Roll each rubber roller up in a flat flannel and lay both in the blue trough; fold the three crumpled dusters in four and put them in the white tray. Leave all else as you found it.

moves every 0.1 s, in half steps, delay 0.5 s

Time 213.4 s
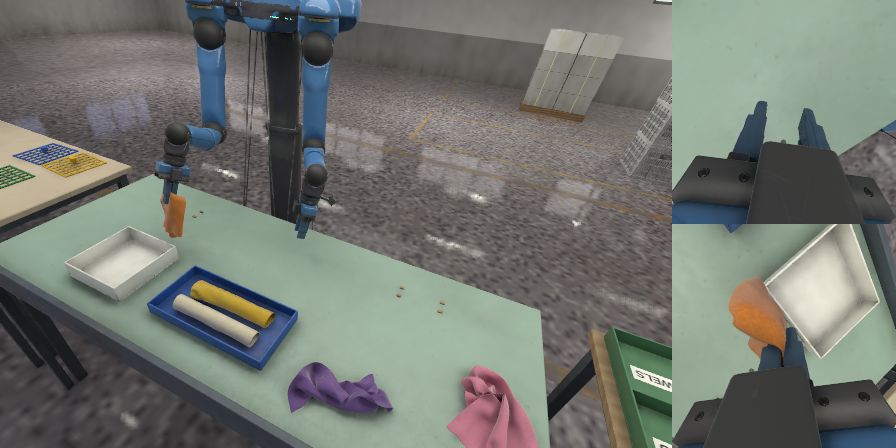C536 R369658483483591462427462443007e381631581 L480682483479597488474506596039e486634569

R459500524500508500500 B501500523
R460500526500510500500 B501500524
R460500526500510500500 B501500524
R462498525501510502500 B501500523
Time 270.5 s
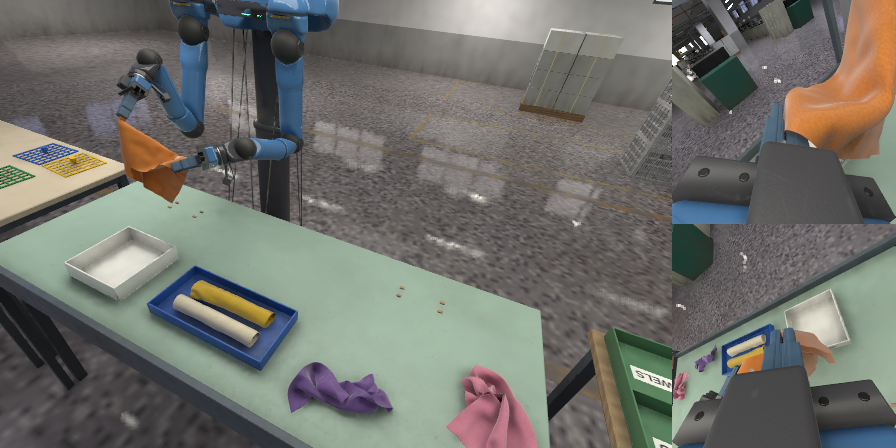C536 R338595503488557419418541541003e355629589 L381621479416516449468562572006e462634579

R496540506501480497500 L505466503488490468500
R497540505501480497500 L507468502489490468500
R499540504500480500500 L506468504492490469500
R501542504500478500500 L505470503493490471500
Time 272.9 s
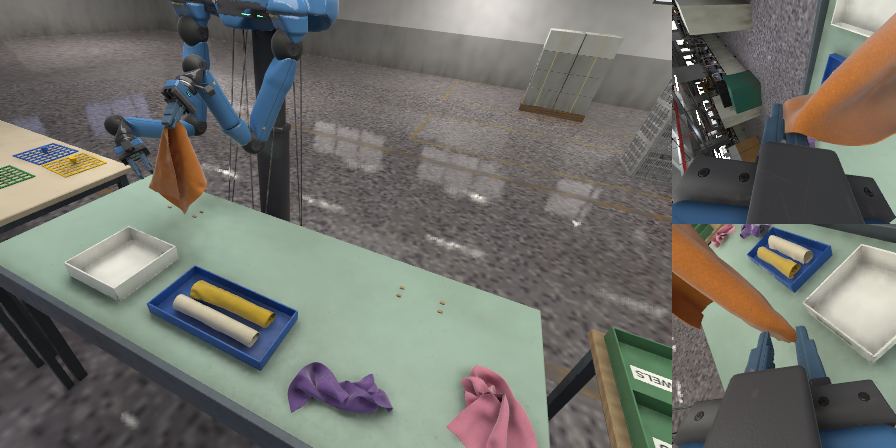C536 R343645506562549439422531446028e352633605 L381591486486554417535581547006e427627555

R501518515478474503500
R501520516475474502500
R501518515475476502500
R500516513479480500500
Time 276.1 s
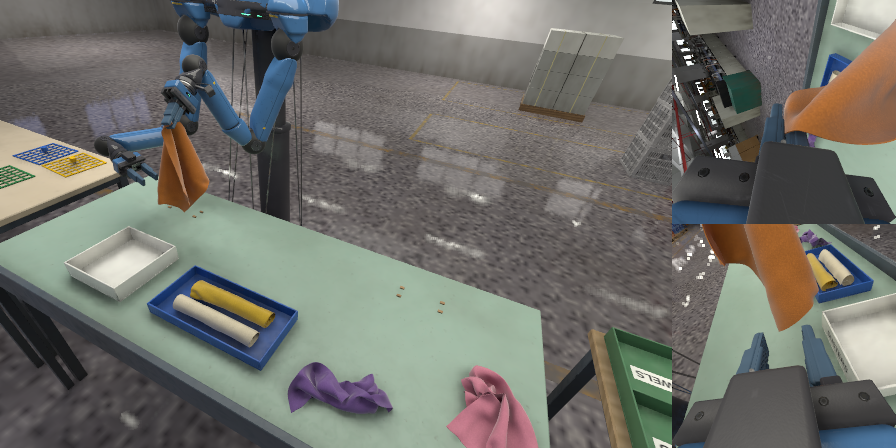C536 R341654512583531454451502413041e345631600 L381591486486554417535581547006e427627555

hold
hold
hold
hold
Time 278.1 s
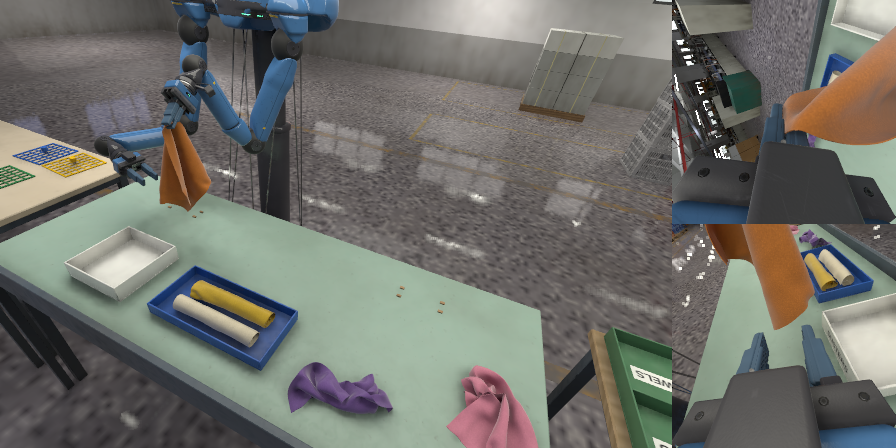C536 R341654512583531454451502413041e345631600 L381591486486554417535581547006e427627555

hold
hold
hold
hold
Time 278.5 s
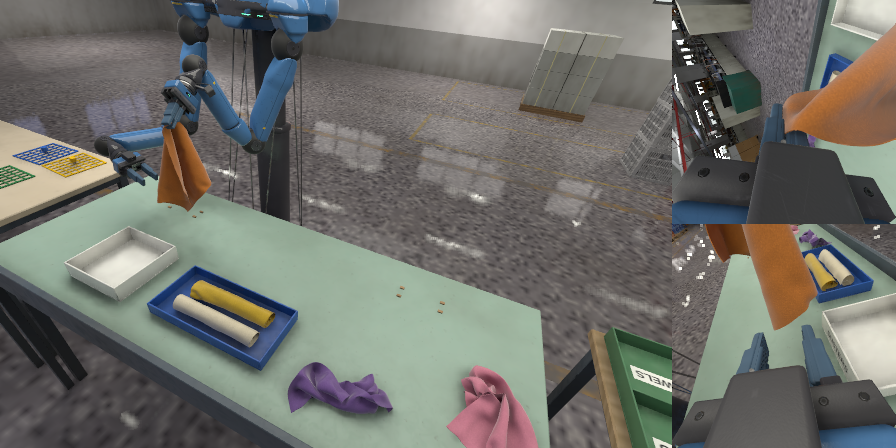C536 R341654512583531454451502413041e345631600 L381591486486554417535581547006e427627555

hold
hold
hold
hold
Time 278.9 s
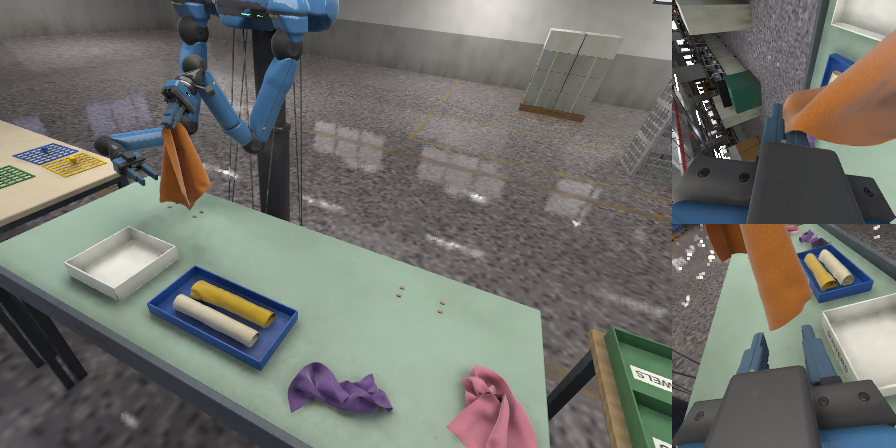C536 R341654512583531454451502413041e345631600 L381591486486554417535581547006e427627555

hold
hold
hold
hold
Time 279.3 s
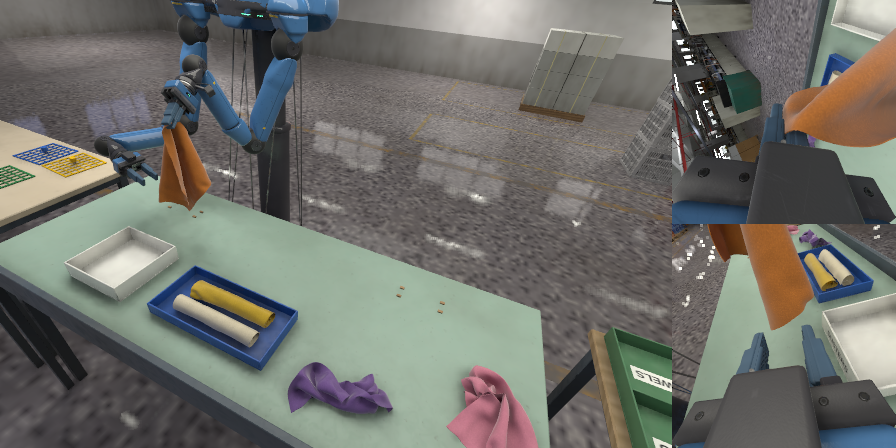C536 R341654512583531454451502413041e345631600 L381591486486554417535581547006e427627555

hold
hold
hold
hold
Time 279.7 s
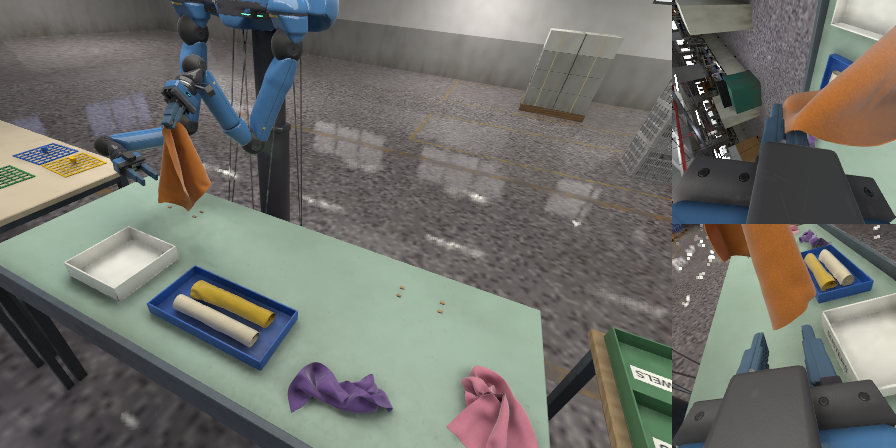C536 R341654512583531454451502413041e345631600 L381591486486554417535581547006e427627555

hold
hold
hold
hold
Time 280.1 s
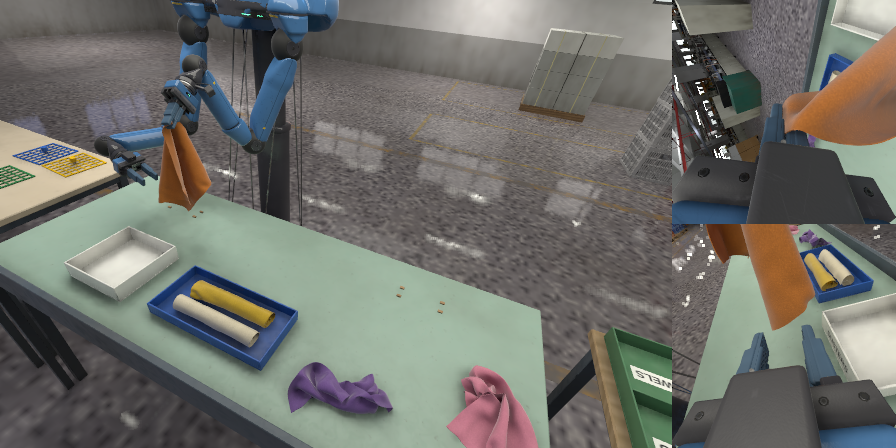C536 R341654512583531454451502413041e345631600 L381591486486554417535581547006e427627555

hold
hold
hold
hold
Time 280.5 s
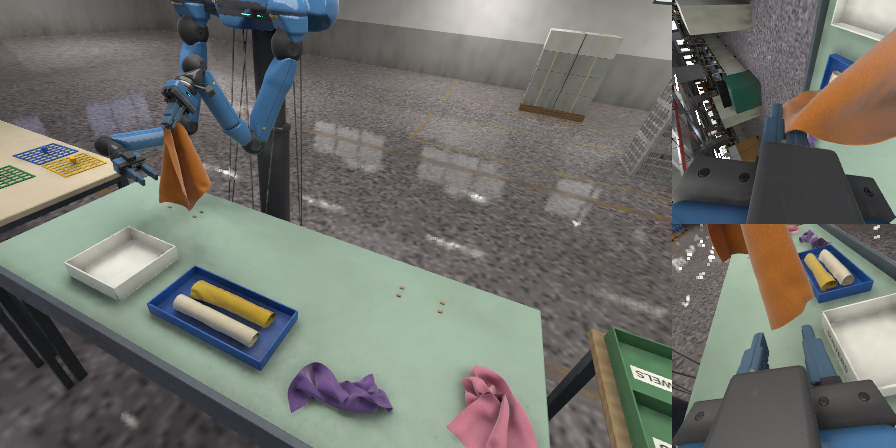C536 R341654512583531454451502413041e345631600 L381591486486554417535581547006e427627555

hold
hold
hold
hold
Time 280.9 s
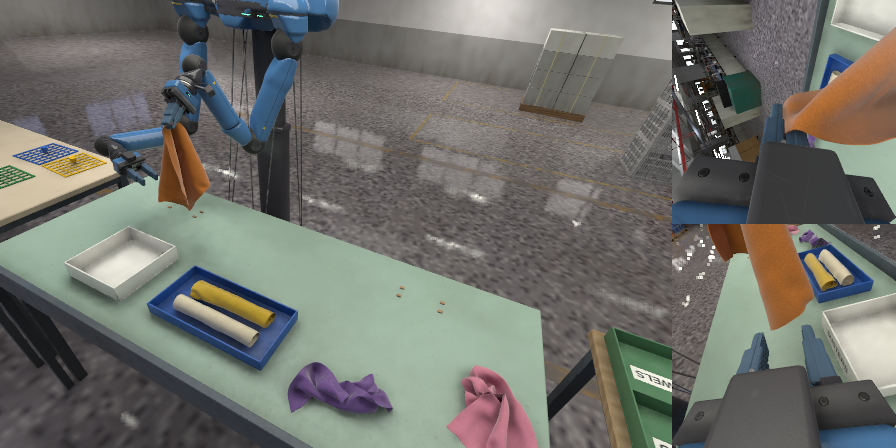C536 R341654512583531454451502413041e345631600 L381591486486555417535581547006e427627555

hold
hold
hold
hold
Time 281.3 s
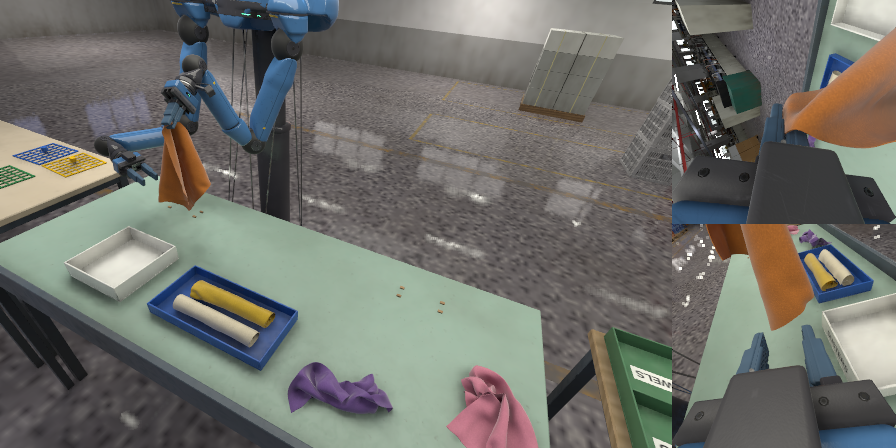C536 R341654512583531454451502413041e345631600 L381591486486554417535581547006e427627555

hold
hold
hold
hold
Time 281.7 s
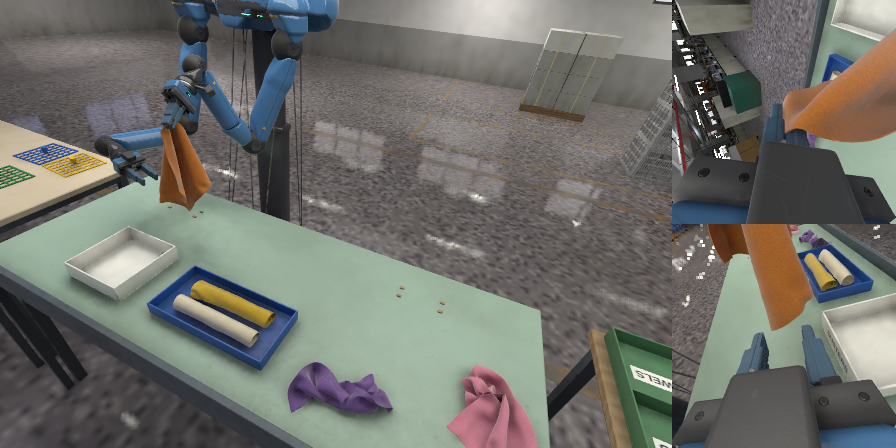C536 R341654512583531454451502413041e345631600 L381591486486554417535581547006e427627555

hold
hold
hold
hold
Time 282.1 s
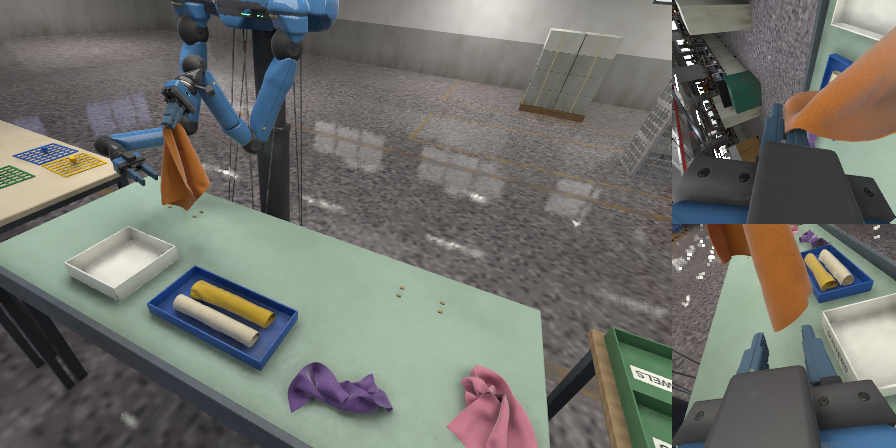C536 R341654512583531454451502413041e345631600 L381591486486554417535581547006e427627555

hold
hold
hold
hold
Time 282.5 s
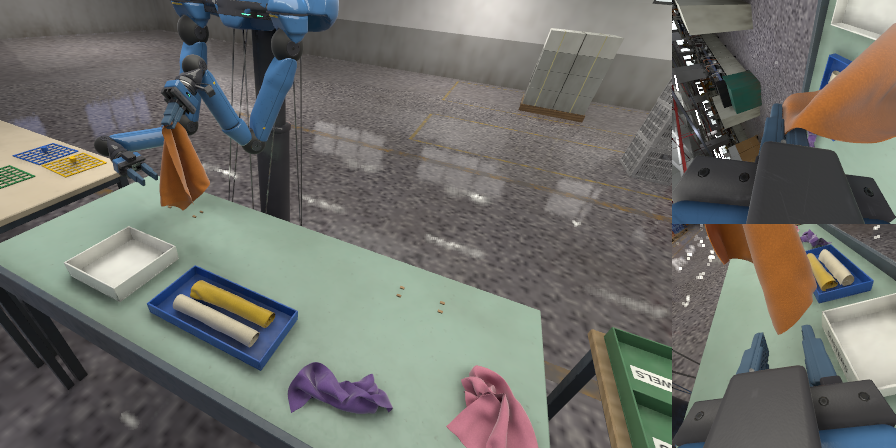C536 R341654512583531454451502413041e345631600 L381591486486554417535581547006e427627555

hold
hold
hold
hold
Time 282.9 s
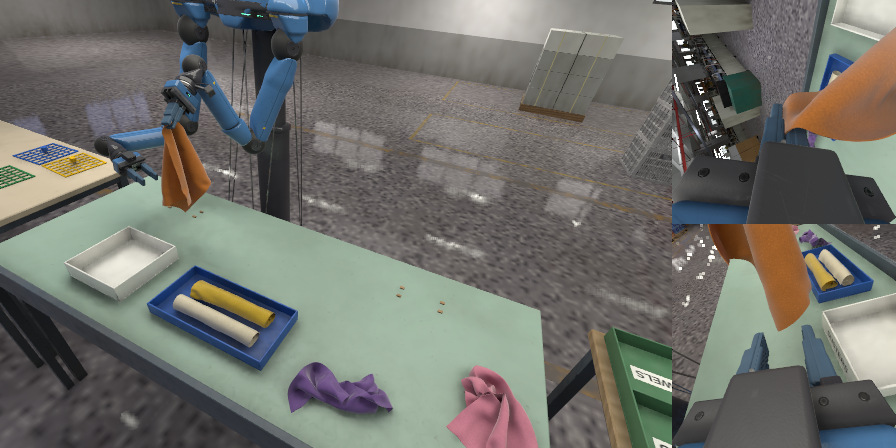C536 R341654512583531454451502413041e345631600 L381591486486554417535581547006e427627555

hold
hold
hold
hold
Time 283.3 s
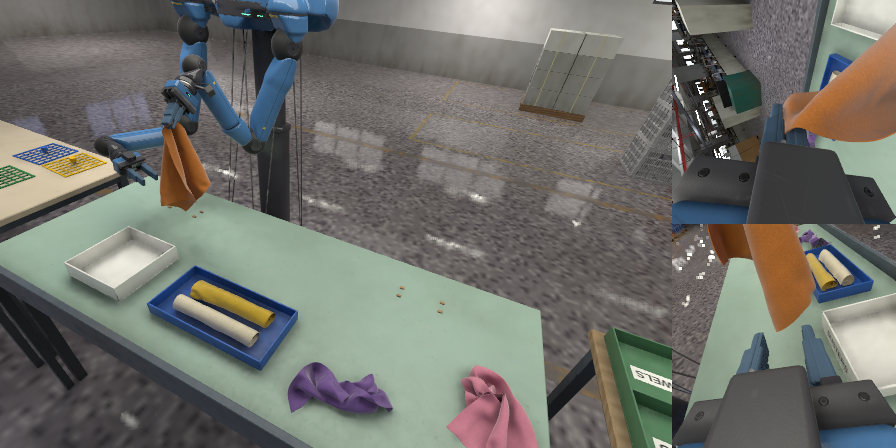C536 R341654512583531454451502413041e345631600 L381591486486554417535581547006e427627555

hold
hold
hold
hold
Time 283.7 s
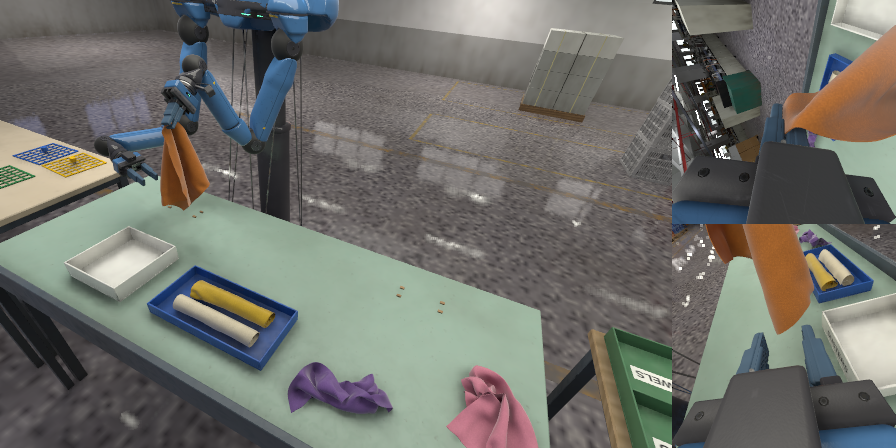C536 R341654512583531454451502413041e345631600 L381591486486554417535581547006e427627555

hold
hold
hold
hold
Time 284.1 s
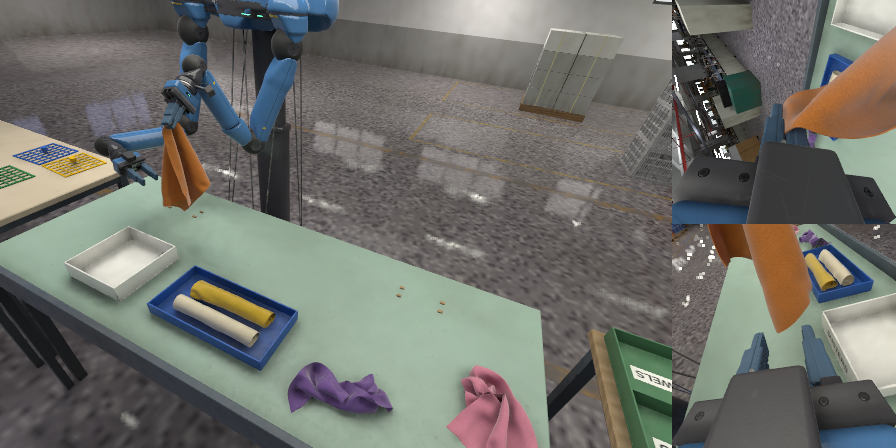C536 R341654512583531454451502413041e345631600 L381591486486554417535581547006e427627555

hold
hold
hold
hold
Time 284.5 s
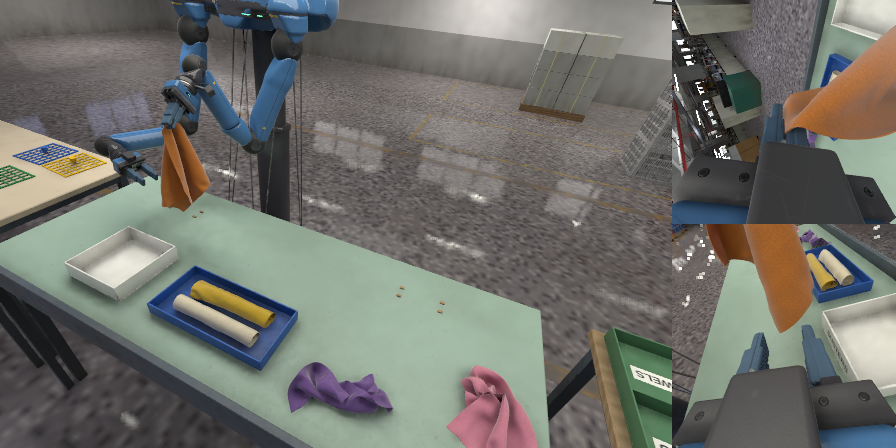C536 R341654512583531454451502413041e345631600 L381591486486554417535581547006e427627555

hold
hold
hold
hold
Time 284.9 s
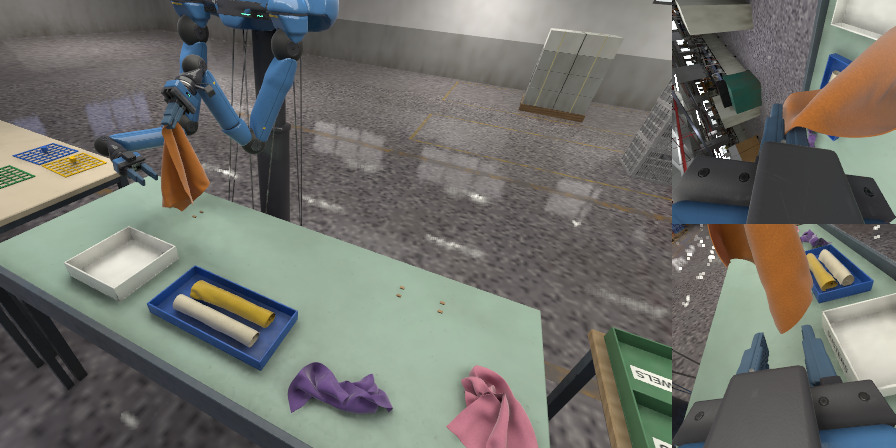C536 R341654512583531454451502413041e345631600 L381591486486554417535581547006e427627555

hold
hold
hold
hold
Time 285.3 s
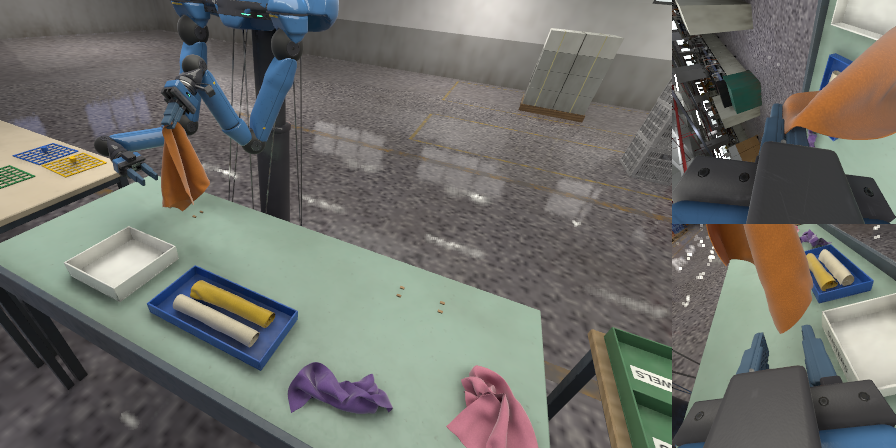C536 R341654512583531454451502413041e345631600 L381591486486554417535581547006e427627555

hold
hold
hold
hold
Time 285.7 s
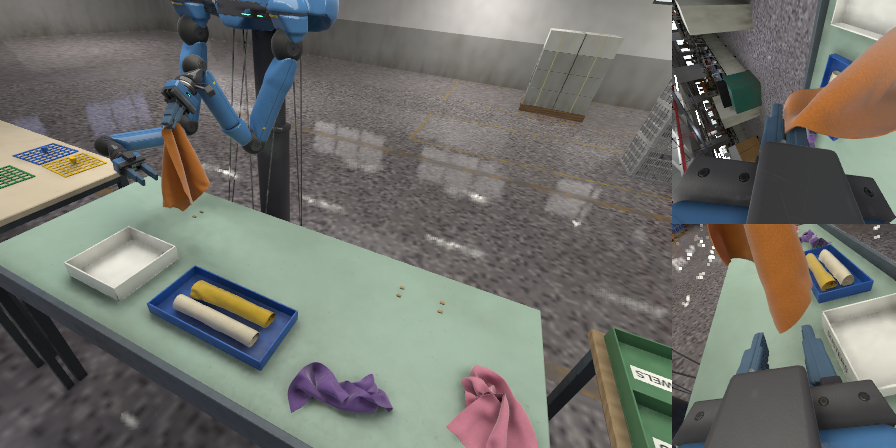C536 R341654512583531454451502413041e345631600 L381591486486554417535581547006e427627555

hold
hold
hold
hold
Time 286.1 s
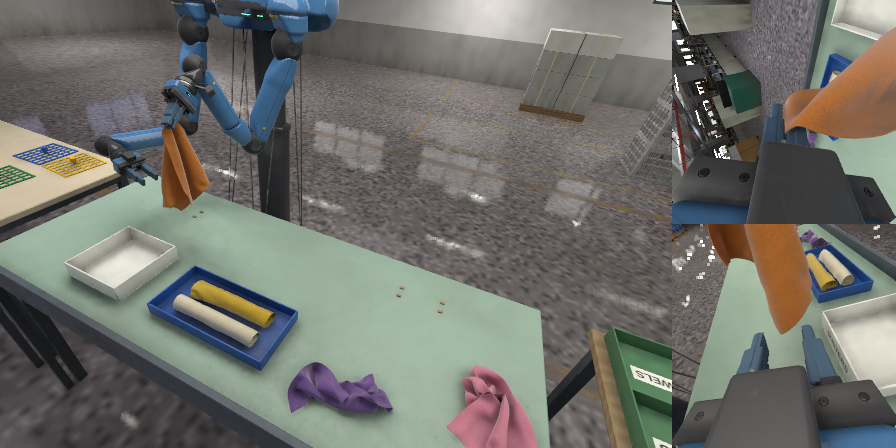C536 R341654512583531454451502413041e345631600 L381591486486554417535581547006e427627555

hold
hold
hold
hold
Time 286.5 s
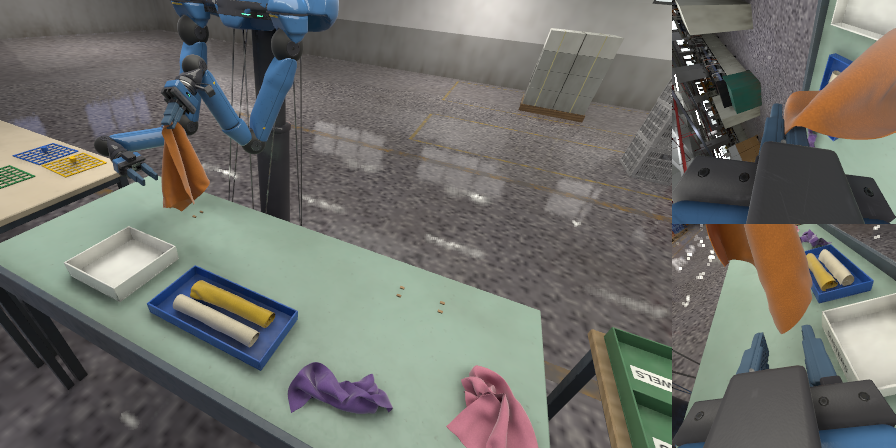C536 R341654512583531454451502413041e345631600 L381591486486554417535581547006e427627555

hold
hold
hold
hold
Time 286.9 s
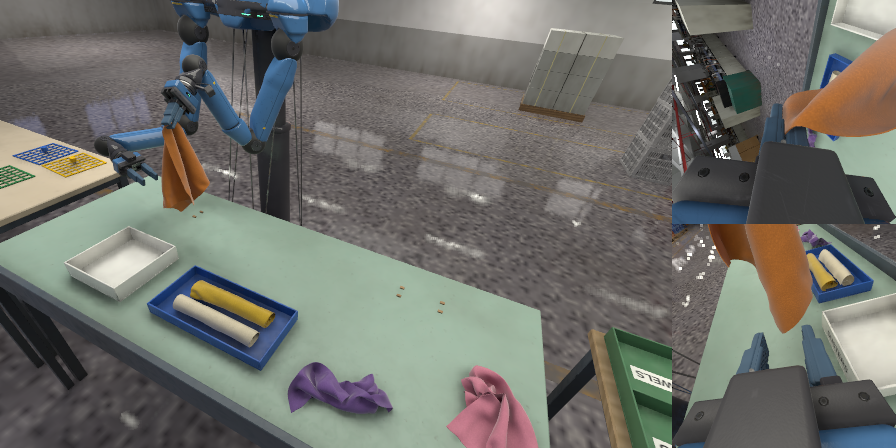C536 R341654512583531454451502413041e345631600 L381591486486554417535581547006e427627555

hold
hold
hold
hold
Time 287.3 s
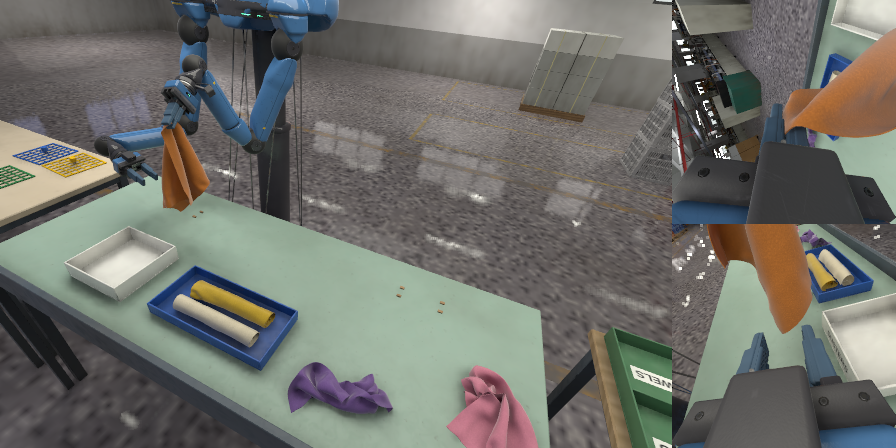C536 R341654512583531454451502413041e345631600 L381591486486554417535581547006e427627555

hold
hold
hold
hold
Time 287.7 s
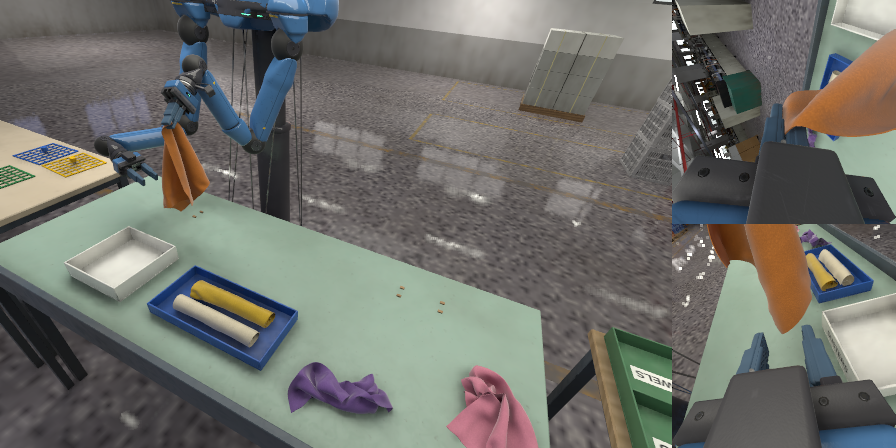C536 R341654512583531454451502413041e345631600 L381591486486554417535581547006e427627555

hold
hold
hold
hold
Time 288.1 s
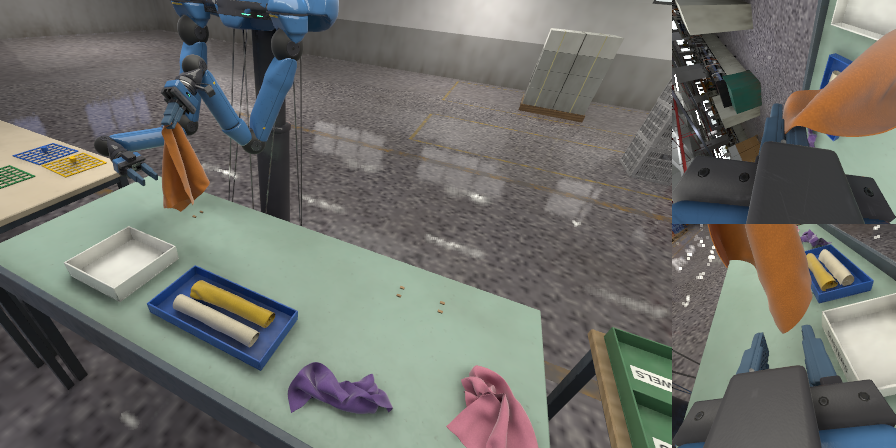C536 R341654512583531454451502413041e345631600 L381591486486554417535581547006e427627555

hold
hold
hold
hold
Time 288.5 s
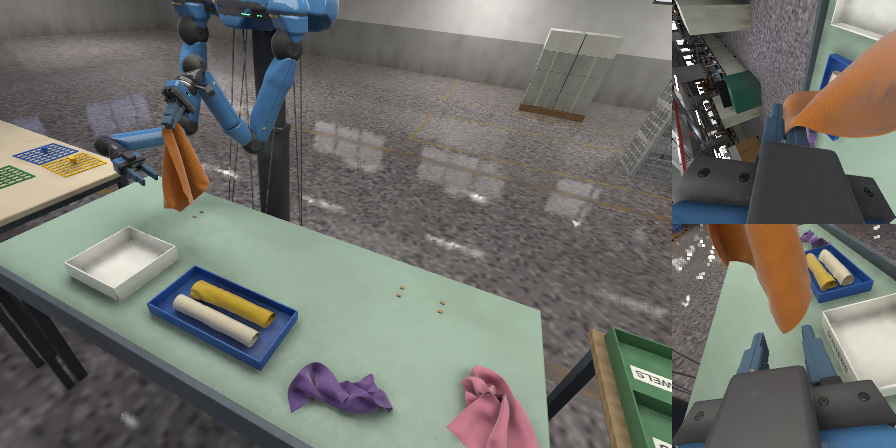C536 R341654512583531454451502413041e345631600 L381591486486554417535581547006e427627555

hold
hold
hold
hold
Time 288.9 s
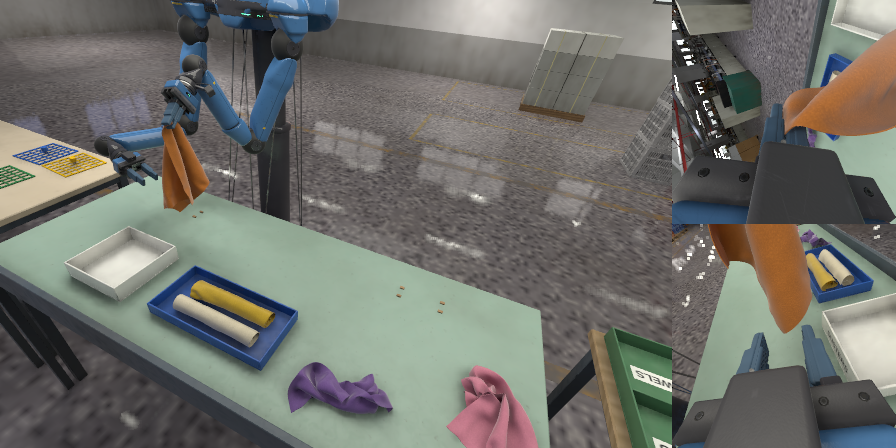C536 R341654512583531454451502413041e345631600 L381591486486554417535581547006e427627555

hold
hold
hold
hold
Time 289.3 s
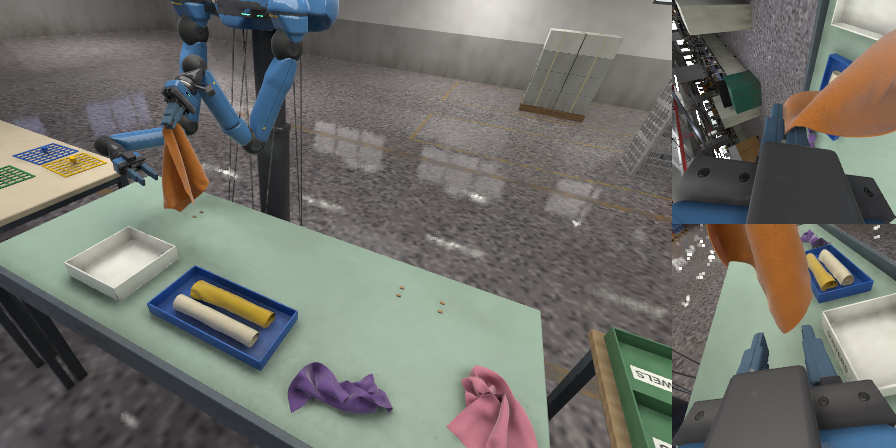C536 R341654512583531454451502413041e345631600 L381591486486554417535581547006e427627555

hold
hold
hold
R518488509498498501500
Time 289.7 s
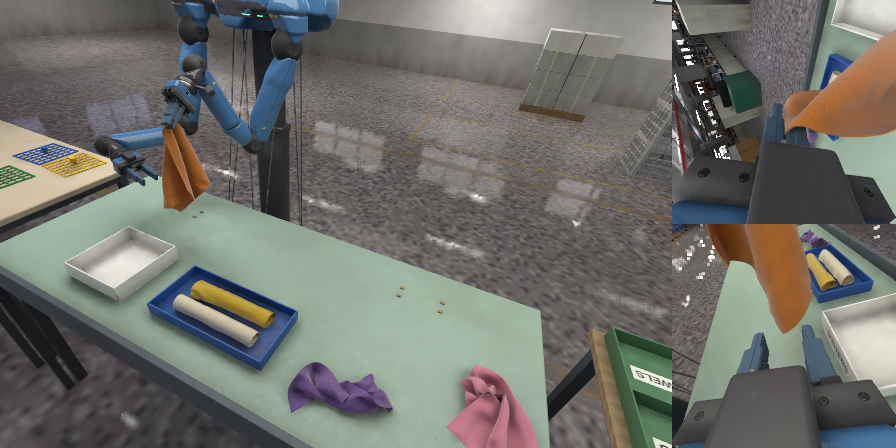C536 R341654512583531454451502413041e345631600 L381591486486554417535581547006e427627555

R537478517497496499500
R545476521499494496500
R543474522497494497500
R543474522497496497500
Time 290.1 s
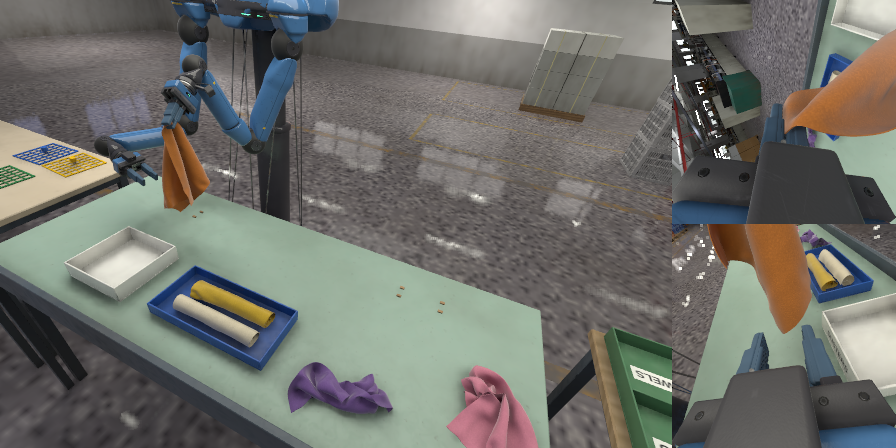C536 R341654512583531454451502413041e345631600 L381591486486554417535581547006e427627555

R542476520497496497500
R542476520497494497500
R540476519
R523486513499498498500
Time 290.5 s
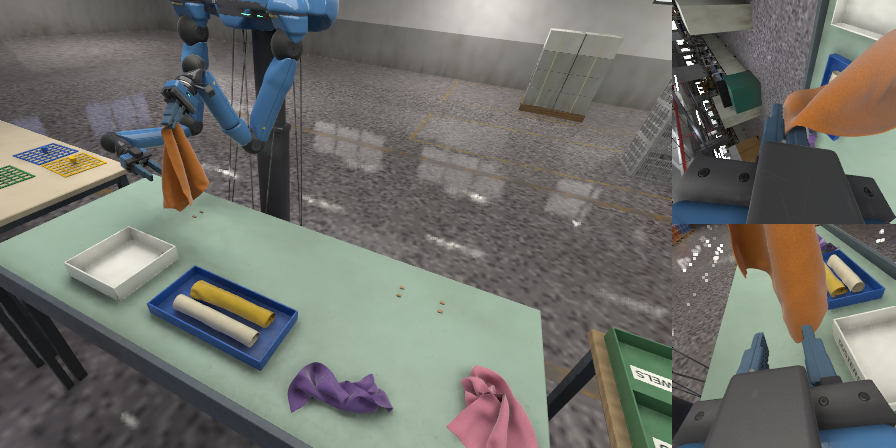C536 R349650516585529456454501411041e349632603 L381591486486554417535581547006e427627555

hold
hold
R499500498
hold
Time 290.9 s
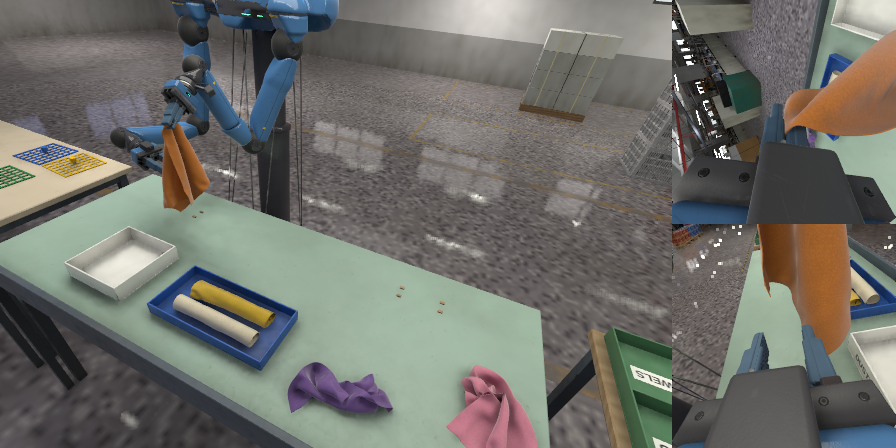C536 R357645520587527458457500410041e354634608 L381591486486554417535581547006e427627555

hold
hold
hold
hold
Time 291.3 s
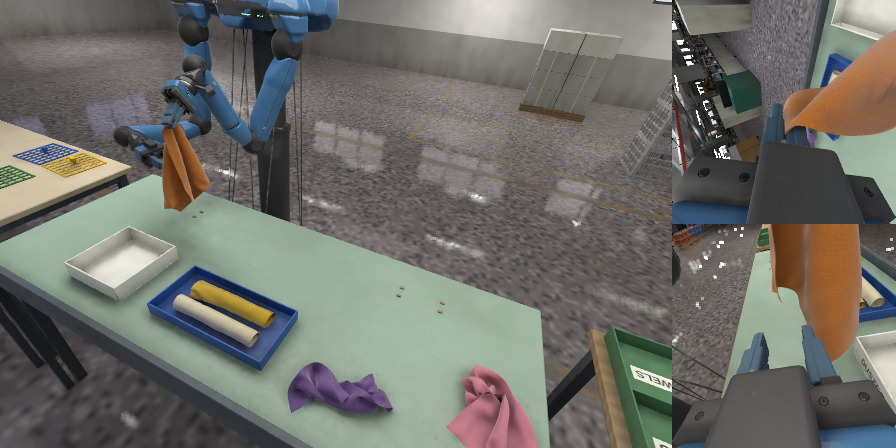C536 R360643522587526459457500410041e356634610 L381591486486554417535581547006e427627555

hold
hold
hold
hold
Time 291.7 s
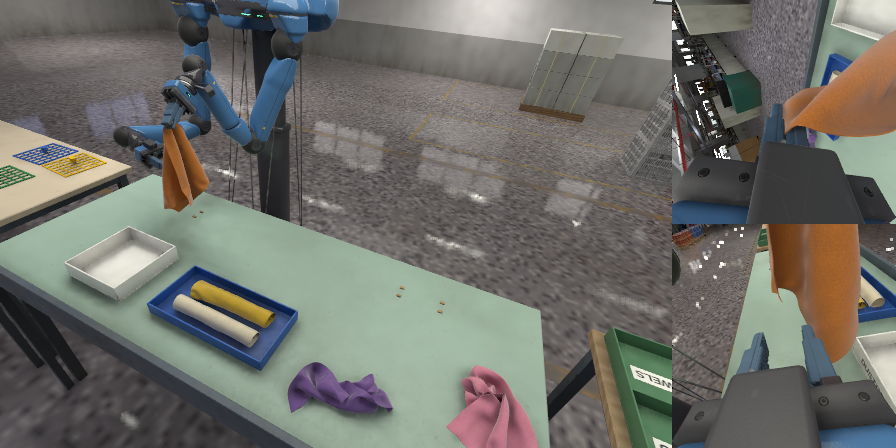C536 R360643521587526459457500409041e356634610 L381591486486554417535581547006e427627555

hold
hold
hold
hold
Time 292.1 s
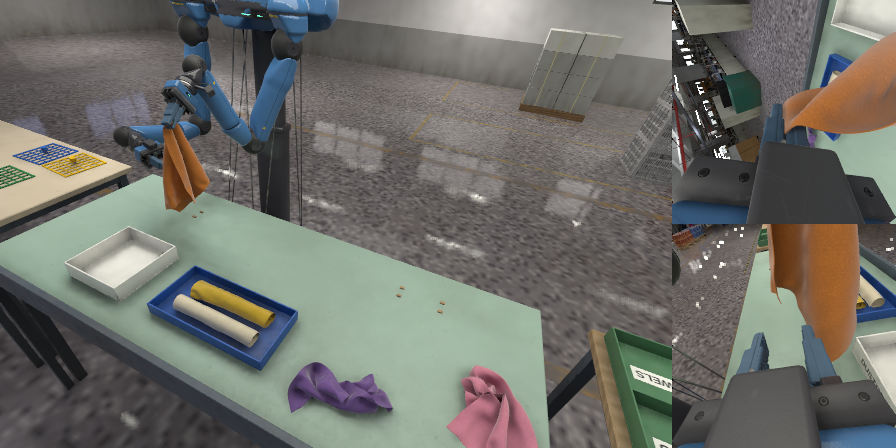C536 R360643521587526459457500409041e356634610 L381591486486554417535581547006e427627555

hold
hold
hold
hold
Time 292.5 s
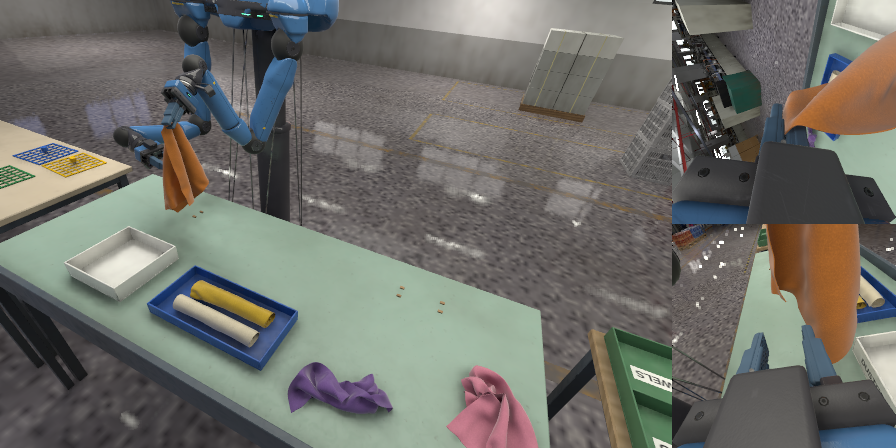C536 R360643521587526459457500409041e356634610 L381591486486555417535581547006e427627555

hold
hold
hold
hold
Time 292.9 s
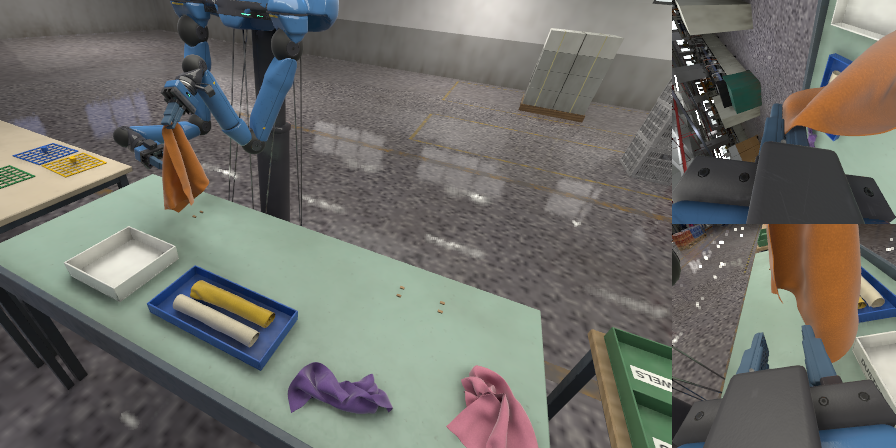C536 R360643521587526459457500409041e356634610 L381591486486554417535581547006e427627555

hold
hold
hold
hold
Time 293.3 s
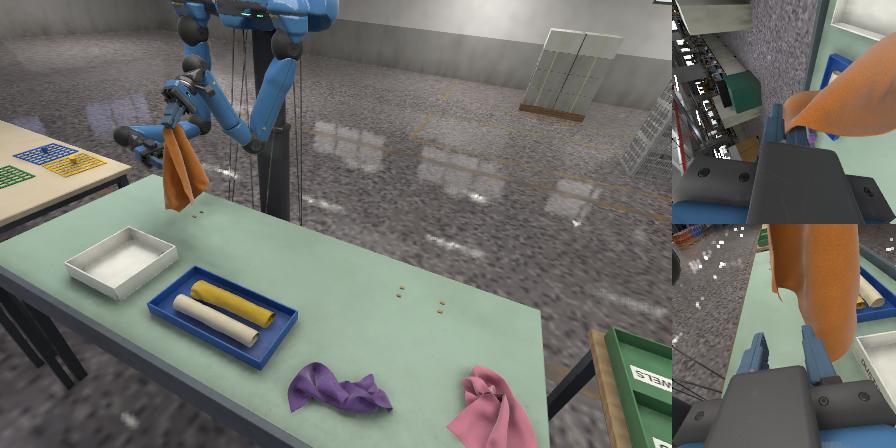C536 R360643521587526459457500409041e356634610 L381591486486554417535581547006e427627555

hold
hold
hold
hold
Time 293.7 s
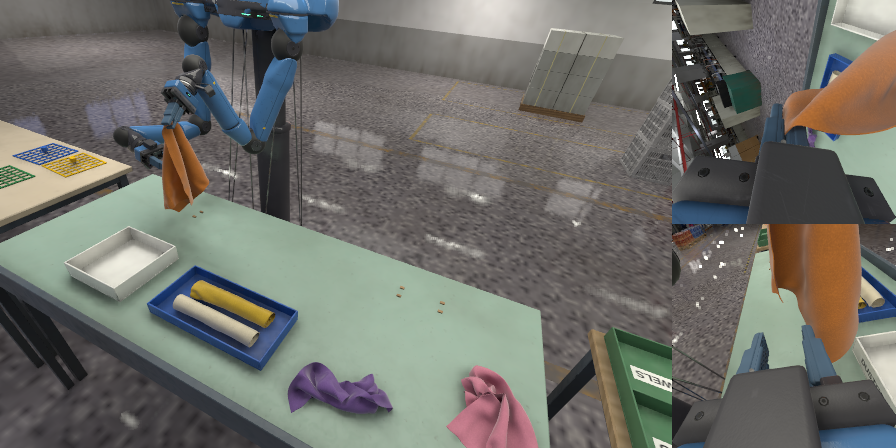C536 R360643521587526459457500409041e356634610 L381591486486554417535581547006e427627555

hold
hold
hold
hold
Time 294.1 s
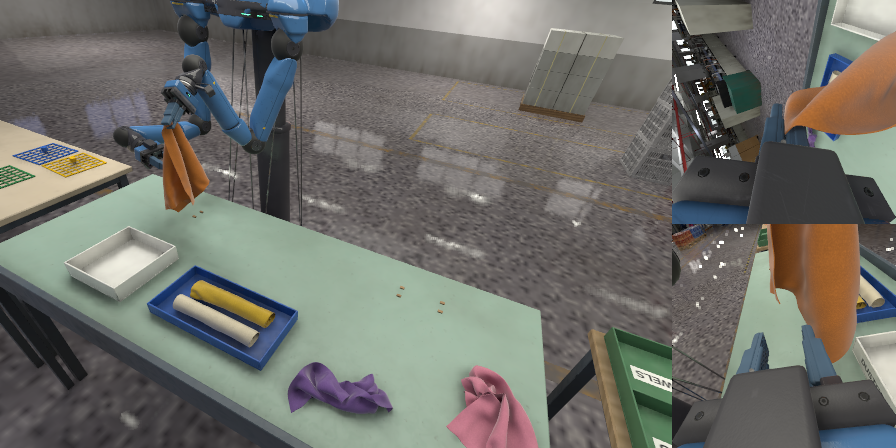C536 R360643521587526459457500409041e356634610 L381591486486554417535581547006e427627555

hold
hold
hold
hold
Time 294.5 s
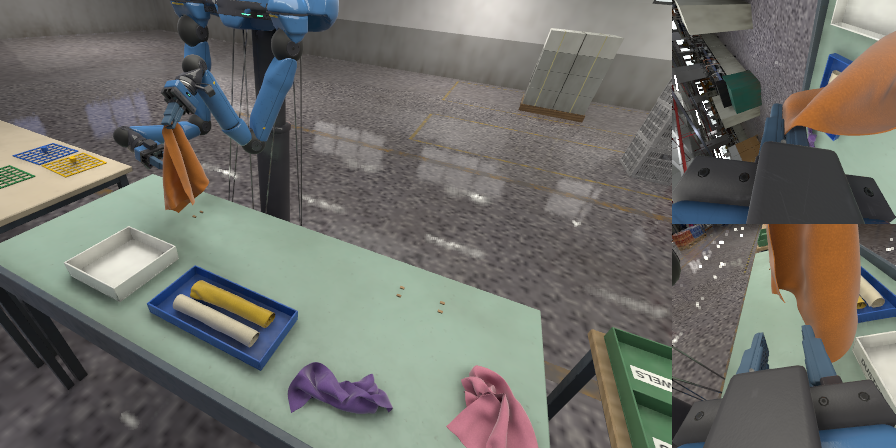C536 R360643521587526459457500409041e356634610 L381591486486555417535581547006e427627555

hold
hold
hold
hold
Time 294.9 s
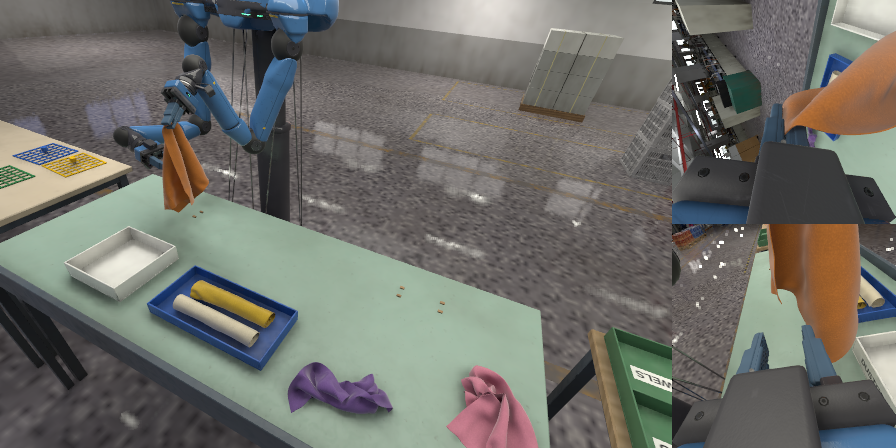C536 R360643521587526459457500409041e356634610 L381591486486554417535581547006e427627555

hold
hold
hold
hold
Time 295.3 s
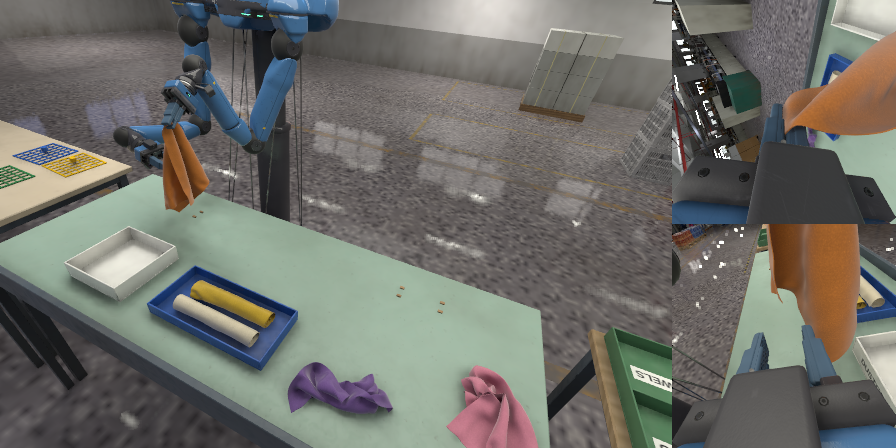C536 R360643521587526459457500409041e356634610 L381591486486554417535581547006e427627555

hold
hold
hold
hold
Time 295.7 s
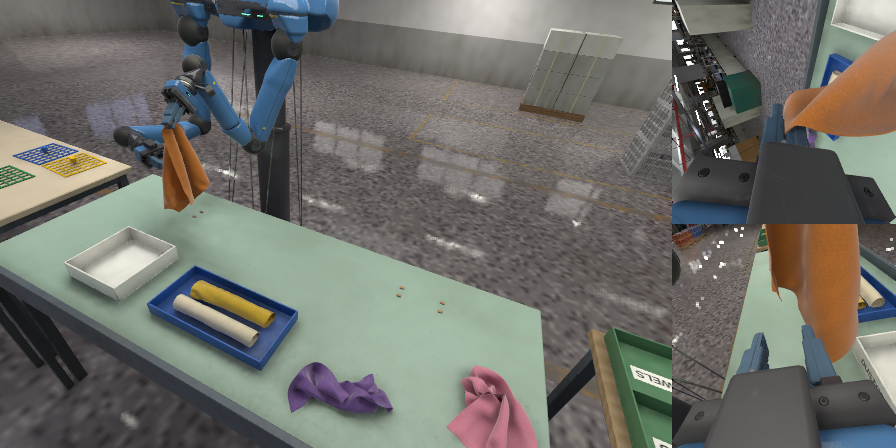C536 R360643521587526459457500409041e356634610 L381591486486554417535581547006e427627555

hold
hold
hold
hold
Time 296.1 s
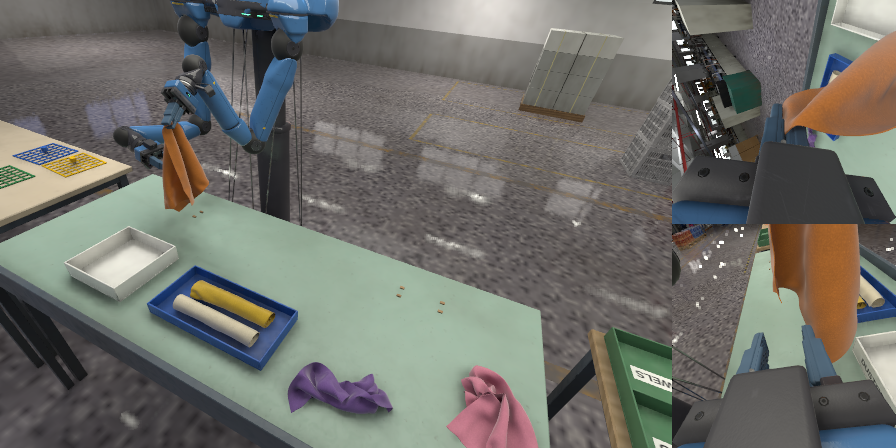C536 R360643521587526459457500409041e356634610 L381591486486554417535581547006e427627555

hold
hold
hold
hold
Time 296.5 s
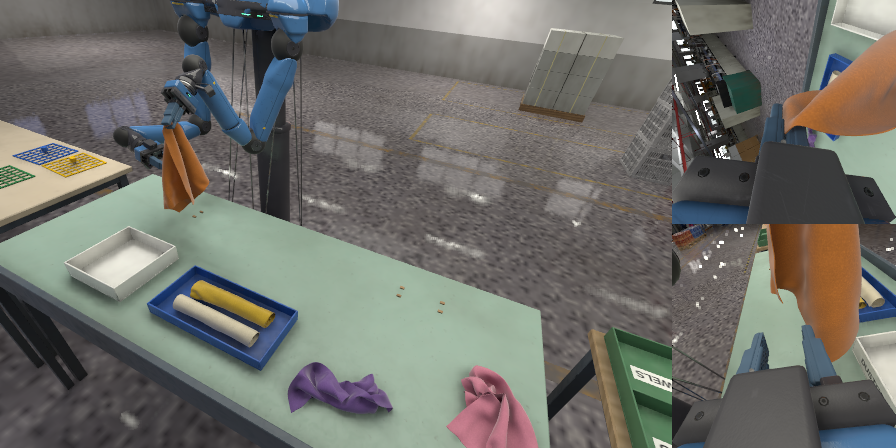C536 R360643521587526459457500409041e356634610 L381591486486554417535581547006e427627555

hold
hold
hold
hold
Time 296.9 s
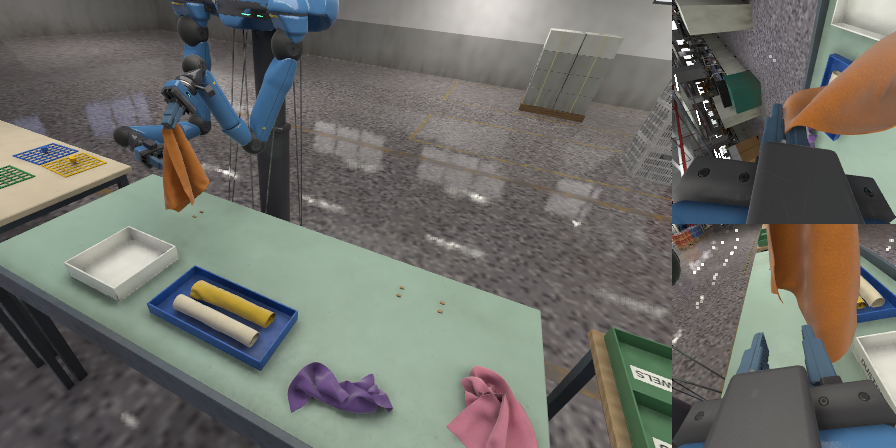C536 R360643521587526459457500409041e356634610 L381591486486554417535581547006e427627555

hold
hold
hold
hold
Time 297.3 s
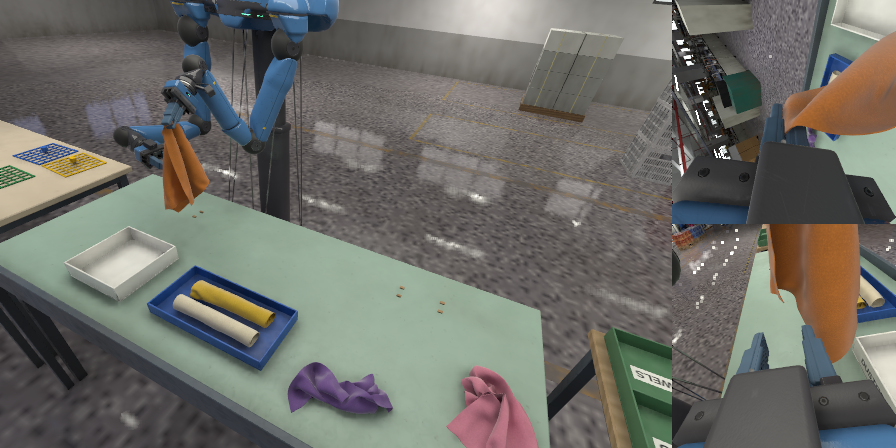C536 R360643521587526459457500409041e356634610 L381591486486554417535581547006e427627555

hold
hold
hold
hold
